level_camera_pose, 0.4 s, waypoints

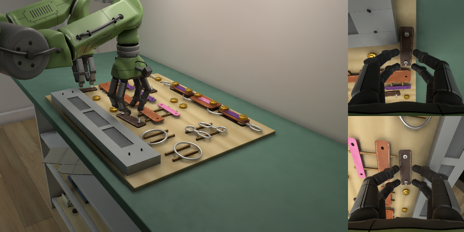R -115 387 863, 0 100 0, -72 0 -69, 26, tips 18 -21 147, 18 21 146, -18 21 146, -18 -21 147. L -300 391 1089, 0 100 0, -50 0 87, 27, tips 18 22 146, 18 -22 147, -18 -21 146, -18 21 146. Base. Camera 442, 1 43 90, 100 -2 0
R471597466500600500428500431026t500500500i500500500m500500500r500500500 L425598522500600500450500587027t500500500i500500500m500500500r500500500 B500500500

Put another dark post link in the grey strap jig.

R471603466501600500428500431027i500501500m500501500 L425603522500600500450500587027i500500499
